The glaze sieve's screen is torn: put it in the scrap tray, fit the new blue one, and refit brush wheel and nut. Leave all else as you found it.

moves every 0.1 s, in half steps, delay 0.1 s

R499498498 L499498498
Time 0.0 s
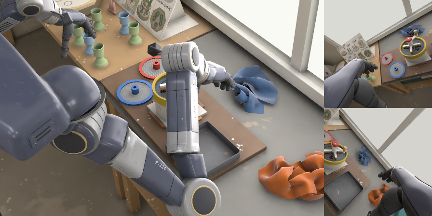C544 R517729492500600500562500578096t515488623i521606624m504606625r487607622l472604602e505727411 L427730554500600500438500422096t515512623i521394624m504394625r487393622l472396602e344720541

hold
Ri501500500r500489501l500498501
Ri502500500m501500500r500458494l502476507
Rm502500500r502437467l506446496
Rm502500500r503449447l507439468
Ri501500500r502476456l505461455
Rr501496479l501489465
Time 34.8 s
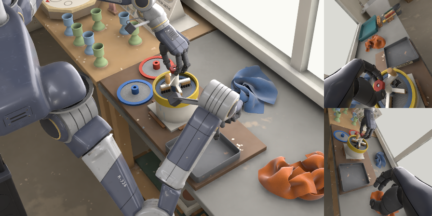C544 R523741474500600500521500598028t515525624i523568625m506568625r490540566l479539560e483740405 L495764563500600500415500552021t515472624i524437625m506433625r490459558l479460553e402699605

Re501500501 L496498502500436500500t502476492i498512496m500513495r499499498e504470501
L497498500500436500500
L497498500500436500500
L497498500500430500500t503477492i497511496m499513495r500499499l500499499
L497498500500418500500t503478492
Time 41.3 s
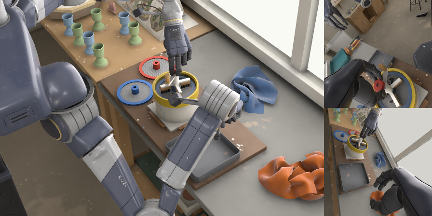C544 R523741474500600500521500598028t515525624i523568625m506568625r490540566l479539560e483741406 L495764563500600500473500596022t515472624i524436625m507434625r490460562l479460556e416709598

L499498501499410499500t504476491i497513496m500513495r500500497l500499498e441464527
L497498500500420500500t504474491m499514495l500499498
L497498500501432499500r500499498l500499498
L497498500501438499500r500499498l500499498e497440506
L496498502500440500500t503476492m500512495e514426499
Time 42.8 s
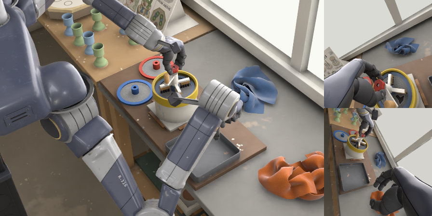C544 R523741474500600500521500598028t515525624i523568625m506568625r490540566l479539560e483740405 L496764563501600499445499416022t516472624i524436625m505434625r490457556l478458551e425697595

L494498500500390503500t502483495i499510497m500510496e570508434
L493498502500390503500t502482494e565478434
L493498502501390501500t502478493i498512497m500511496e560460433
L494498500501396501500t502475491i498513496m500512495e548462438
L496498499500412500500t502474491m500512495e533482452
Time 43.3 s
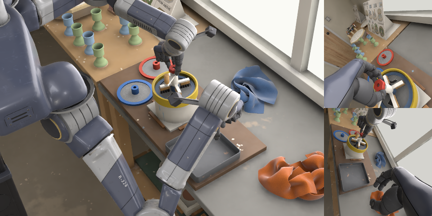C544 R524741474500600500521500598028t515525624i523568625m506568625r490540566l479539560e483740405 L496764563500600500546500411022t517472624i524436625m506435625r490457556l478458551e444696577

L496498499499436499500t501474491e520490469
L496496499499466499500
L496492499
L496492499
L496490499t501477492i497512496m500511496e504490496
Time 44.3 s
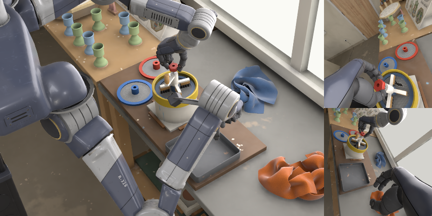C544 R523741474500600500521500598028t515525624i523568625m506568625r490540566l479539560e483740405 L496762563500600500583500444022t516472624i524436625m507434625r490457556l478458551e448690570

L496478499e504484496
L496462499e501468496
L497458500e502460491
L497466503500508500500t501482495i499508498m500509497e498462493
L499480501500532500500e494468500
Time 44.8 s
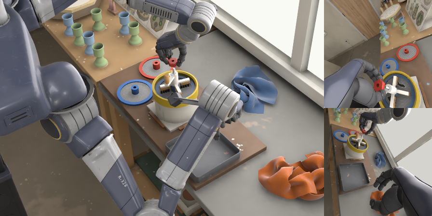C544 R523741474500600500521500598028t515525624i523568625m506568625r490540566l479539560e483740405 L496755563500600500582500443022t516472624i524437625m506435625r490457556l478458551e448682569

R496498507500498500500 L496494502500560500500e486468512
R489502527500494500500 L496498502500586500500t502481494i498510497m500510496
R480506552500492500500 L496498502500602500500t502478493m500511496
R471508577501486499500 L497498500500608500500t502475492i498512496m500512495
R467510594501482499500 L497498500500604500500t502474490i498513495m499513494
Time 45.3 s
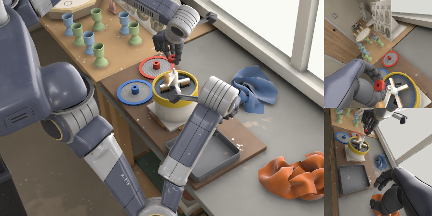C544 R521742482500600500516500599028t515525624i523568625m506568625r490540566l479539560e487740410 L496753563500600500524500403022t516472624i524436625m506434625r490457556l478458551e440672577

R466512604500482500500e542490549 L497498500500590500500e453470541
R464512605500482500500e542486554 L493500505500568500500
R464512602501480499500e539488562 L481502518500536500500
R464512602501480499500e536488568 L468502536
R466514604500482500500e533484570 L452506554499500499500t502483495i498508498m501509497e445512550
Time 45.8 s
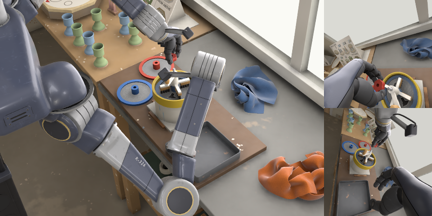C544 R512745510500600500497500600028t515525624i523568625m506568625r490540566l479539560e498737426 L493754566499600501462500407021t516472624i524437625m505435625r490457556l478458551e428666586

R466514604500482500500 L440506570
R463512604501482499500 L433508577
R464512602503482500500 L433508577t501482495e416508545
R466514601503482500500 L433510574e402534552
R467516599501482499500 L433512574t501480494i499510497m499510496e398552548
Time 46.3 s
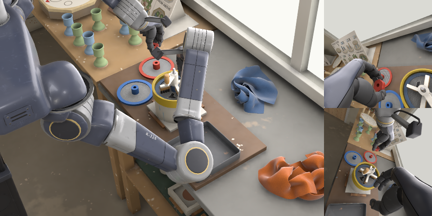C544 R504749536500600499482501598028t515525624i523568625m506568625r490540566l479539560e504733443 L479756583500600500463500407022t516473624i523436625m506434625r490457556l478458551e411668598

R470522596501482499500 L436520574t501482494i499509497m499509496e401544535
R473526586503484500500 L439530571e409544523
R478524563503490500500 L441544565t502479494i498510497m500510496e419546516
R486518539503494500500 L448556558t502476492i498511496m500512495e439538507
R495510514 L457568548t502474491i498512496m500513495e462540503
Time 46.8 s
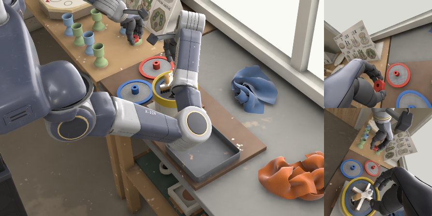C544 R495756562500600499467501594028t515525624i523568625m506568625r490540566l479539560e503729466 L460765605500600499463499407022t516473624i524437625m506435625r490457556l478458551e381682607

L467580537e475546504
R501498496 L477590525e492558503
Re500502500 L484594515e501566501
L492594506e510570498
L496590502e515568495
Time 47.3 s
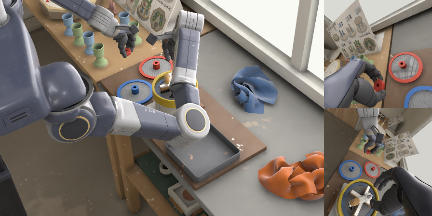C544 R495757563500600500466500594028t515525624i523568625m506568625r490540566l479539560e503729466 L453789614500600499463499407021t516472624i524437625m506435625r490457556l478458551e379698607

R500500497 L497574497e517556493
L498554496
L501536496
L500524497t502482495i499508498m500509496e500528494
L499510499e496518496
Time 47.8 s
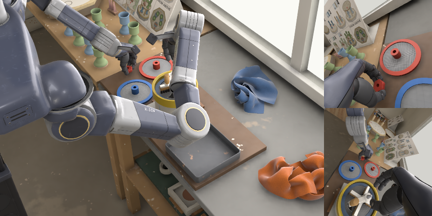C544 R495757563500600500466500594028t515525624i523568625m506568625r490540566l479539560e503729466 L453805614500600500463500407021t516472624i524437625m506435625r490457556l478458551e381708606

L499500499
hold
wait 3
R500498494 L501496496
R501498493 L503496494
hold
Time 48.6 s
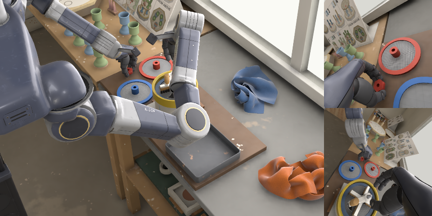C544 R495756563500600500466500594028t515525624i523568625m506568625r490540566l479539560e503729466 L453807614500600500463500407022t516473624i524437625m506435625r490457556l478458551e380711605

hold
hold
R499520499 Lt501488497i499505498m500506498
R499542501 Lt500497500i500501500m500501500
R499552501 Lt500501500i500499500m500499500
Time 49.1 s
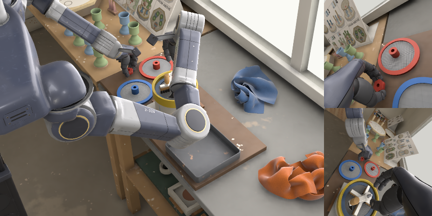C544 R496758563500600500466500594028t515525624i523568625m506568625r490540566l479539560e502730465 L453807614500600500463500407022t516473624i524437625m506435625r490457556l478458551e380711605

R499554499t500504500i500496500m500496500 L500496497t500502500i500497500m500498500
R500544497t500505500i500495500m500495500 L498482496t500503500i500496500m500497500
R500530497t500505500i500495500m500495500 L498468496t500505500i500493500m500495500r500500501l500500501
R498514496t500502500i500495500m500495500 L499466499i500493500m500494500r500500503
R498504496i500499500m500499500 L499472499m500496500r500501503l501502505
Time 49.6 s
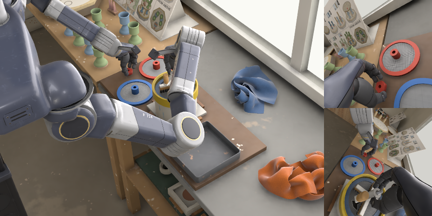C544 R496771563500600500466500594019t515529625i523563625m506563625r490540566l479539560e499736464 L453802613500600500463500407033t516478624i524430625m506430625r490457557l478458552e379708606

Rt501507498i500498499m500498498l500500499 L499484499r500502506l500501503
Rt502515495i499495498m500495497r500500497l501500497 Lt499500500i499499500r500501504l501503504
Rt502522493i499491497m500491496 L500498497r500500504l501502503
Rt502520493i499490497r500500497 Lr500500502l501501503
Rt502520493i498489496m500491496r500500497l501500497 Lr500500502
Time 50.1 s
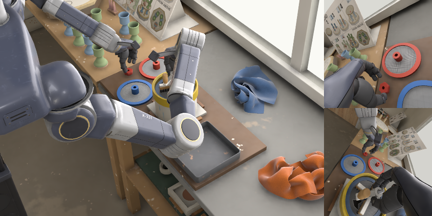C544 R496772563500600500466500594015t515531624i524563625m506561624r490540564l479539558e499736464 L453800613500600500463500407038t515480624i524427625m506427625r490459563l479462557e378706606

Rt502521493m499490496 Lr500500502e484526494
Ri498489496r500500497e506492503 Ll500500501e464558483
Rt502522492r500500497l500500498 L499498499r500501501e457574472
Rl500500498 Lr500501501e463576467
R497500497500500500500r500501498l500500498 Le468576461
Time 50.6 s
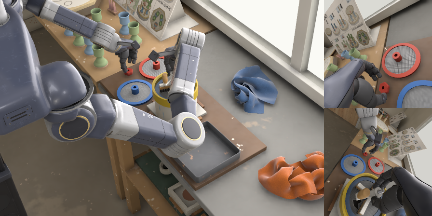C544 R496771563500600500466500594014t515531624i524562625m505560624r490540560l479539554e499735464 L453800613500600500463500407038t515480624i523427625m506427625r490459565l478461559e372716603

Le472576456
R499498499 Le479576452
Rr499501499l500501499 Le484574446
Le491570441
Le500566438
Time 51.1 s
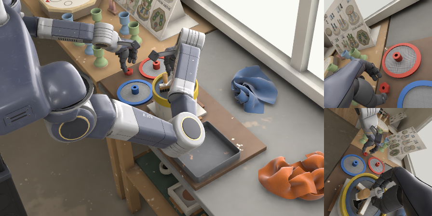C544 R496772563500600500466500594014t515531624i524562625m505561624r490541558l479539552e499735464 L453800613500600499463500407038t515480624i523427625m506427625r490460566l478462559e364737590

Rr500501499l500501499 Le505564435
Le511560434
Le518554433
Ri498489496r500502499l500501500 Le523550432
R499490499 L500492497501504501500t500497500i500501500e517532451
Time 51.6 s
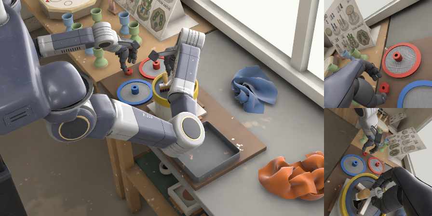C544 R496772563500600500466500594014t515531624i524562625m505561624r490542556l478541551e499735464 L453800613500600499463499407038t515480624i523427625m506427625r490460566l478462559e366754572

R499474499 L501478493501512501500t501490498i500505499m500504499r500500499l501499499e505508486
R499452499 L505460491501522499500t500497500i500501500m500501500r501500500l501499500e491492513
R497432497 L509448487501530499500t501490498i500505499m500505499r500500498l500499499e485482529
R500414497 L509438487500536500500t500503501i500501501m500501501r500500501l500500501
R503404494 L509436484500538500500t500495499i500503500m500503500r499500500
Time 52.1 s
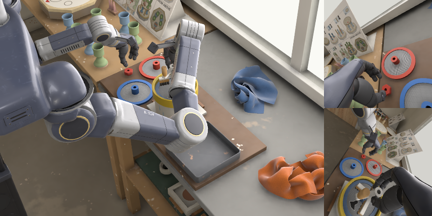C544 R495760563500600500466500594014t515532624i523562625m505561624r490543556l478542551e503729466 L455790611500600501446500416026t516471623i523431625m506430624r490460565l479460558e365755570

R513414474500504500500 L510436482500538500500t499505501i500499501m500499501r500500501
R532442443500512500500 L510436482500536500500
R548470420500516500500e516502434 L515434481499536499500
R553490408499516501500e510512423 L519434476499538499500
R553498408499516501500e502518423 L521436471500538500500
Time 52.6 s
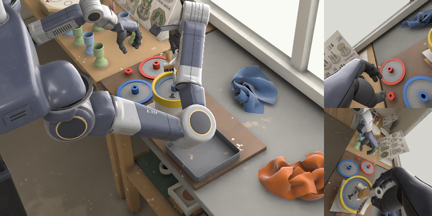C544 R503744550501600501475500597014t515532624i523562625m505561624r490543556l478542551e507726454 L458773607500600500420500440030t515475624i523430626m506430625r490460566l479461559e363746581

R552500409500518500500e495520428 L526438465500536500500
R552500409500518500500e491518430 L537440453500536500500
R553500408499518501500e488514433 L548446438500534500500
R555500409499516501500e487512437 L557458428500528500500
R553500411499516499500e484510440 L564472420500518500500
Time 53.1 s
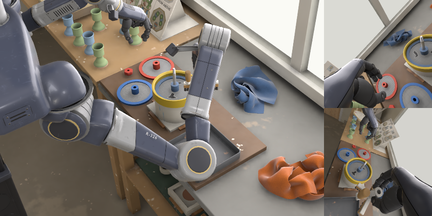C544 R518744526500600501492499600014t515532624i523562625m505561624r490543556l478542551e504731434 L469757595500600501404500471030t515476624i523430626m506430625r490460566l479461559e374736593

R552500409499518499500e481508443 L568488416499510499500
R552498409500518500500 L568500416
R552498409500516500500 L564506417e584490500
R552500409497516500500 L562506422500500500500
R551498414497518500500 L553504432
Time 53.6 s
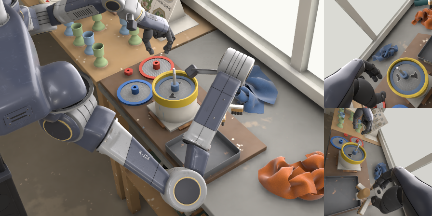C544 R534744501500600501508499600014t515532624i523562625m505561624r490543556l478542551e498734419 L488756572500600500403500477030t515476624i523430626m506430625r490460566l479461559e397733594

R550498418500516500500 L537502450
R540498431500514500500e488494468 L520502472
R526498451499510499500 L507500490
R513498471499506499500
R504498490
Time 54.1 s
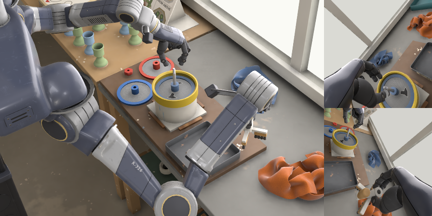C544 R545744482500600500520500598014t515532624i523562625m505561624r490543556l478542551e495734412 L495756562500600500403500477030t515476624i523430626m506430625r490460566l479461559e405732592

hold
hold
hold
hold
hold
R494498503 L494500500
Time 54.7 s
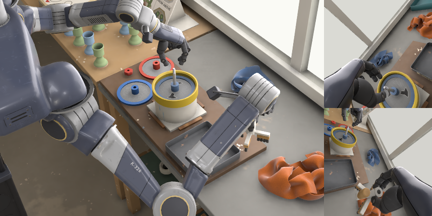C544 R545744482500600500521500598014t515532624i523562625m505561624r490543556l478542551e495733412 L495756563500600500403500477030t515476624i523430626m506430625r490460566l479461559e405732592

hold
Rt502522492i498488496m500492497 L496500502
hold
hold
L499520501
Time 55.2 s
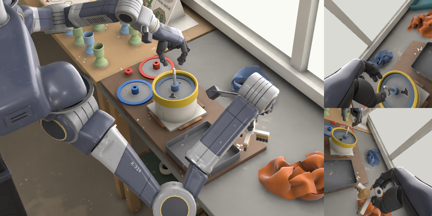C544 R545744482500600500521500598014t515532624i523562625m506561625r490543556l478542551e495734412 L495757563500600500403500477030t515476624i523430626m506430625r490460566l479461559e404733592

L499544501
L499564501e479526487
L499574501e477528484
L497572500e478530483
L496562499t500496500i500506500m500504500e482526484
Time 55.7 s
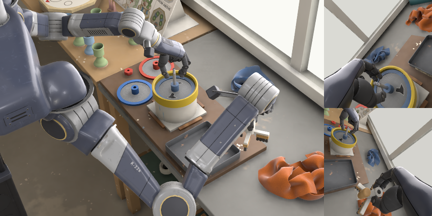C544 R545744482500600500521500598014t515532624i523562625m506561625r490543556l478542551e495733412 L495774563500600500403500477030t515476624i523430626m506430625r490460566l479461559e399740588

L497546500t500495500m500505500e488518489
L497530500i500507500m500505500
L497514500t500496500i500503500m500505500
Lt500501500i500502499m500503500
L497500500t501493498i499505498m500503498r500500499l500500499
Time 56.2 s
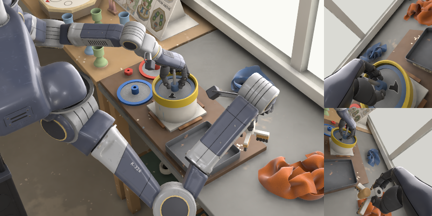C544 R545744482500600500521500598014t515532624i523562625m506561625r490543556l478542551e495734412 L495781563500600500403500477021t515472624i524436626m506436626r490460566l479461559e397743586

Lt502486496i499508497m500505497r500500497l500500497
L497496500t502483495i499509497m500506497l501500497
L497482500r500500497
L497462500i498509498m500506498r500500497l501499498
L497440500l500500498
L497420500t502484495i498510497m500507497r500500497l500500498
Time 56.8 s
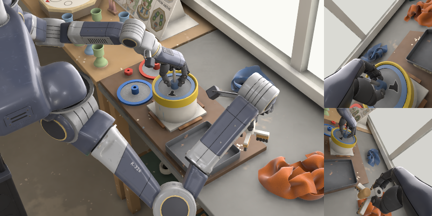C544 R545744482500600500521500598014t515532624i523562625m506561625r490543556l478542551e495734412 L495777563500600500403500477017t515469624i524437625m506437625r490460562l479461556e398742587

L499404499t502482494i498512496m500509497r500500497l500500498e530454527
L501400493t502480493i498513496m500510496l500499498e538448526
L511422464t502478492r500499498l500499498e554458508
L525450431r500499498l500499498e572470489
L532476411e579478475
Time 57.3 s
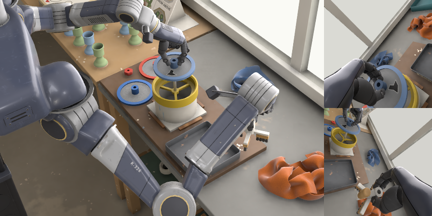C544 R545744482500600500521500598014t515532624i523562625m506561625r490543556l478542551e495733412 L496754560500600500403500477016t515469624i524438626m506437625r490460558l479460553e407731592

L535492402e580482465
L536500400i498513495r499499499l500499499e578486455
L536504400e574488448
L533514403e565494443
L531530409r500498499e554500443
